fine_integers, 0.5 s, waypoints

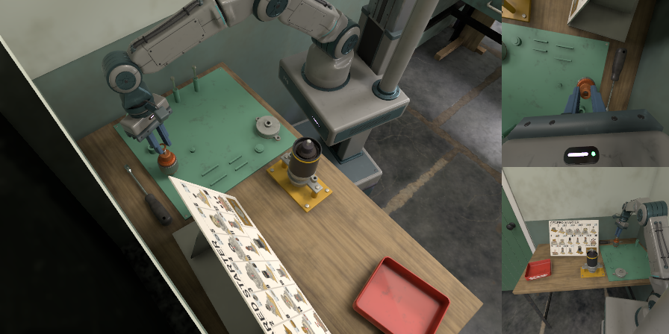R 659 141 138, -12 23 -97, 88 47 0, 20. Camera 701 711 910, -24 -46 -86, -90 44 1
65892,14135,13770,-14968,-24982,-1974,1970

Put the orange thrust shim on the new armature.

65799,14358,11982,-14966,-24994,-1992,1216
